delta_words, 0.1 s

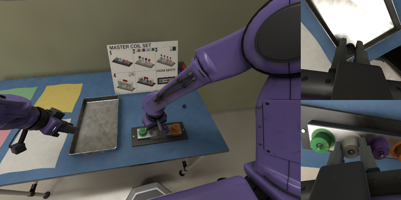R 17 546 271, 0 100 0, 89 0 46, 32. L -317 449 228, 17 95 26, 84 0 -54, 18. Base. Head -12 50. Camera 603, 0 77 64, 100 0 0

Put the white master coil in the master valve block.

R down 5 tipaway 0 close 31 L right 0 close 18
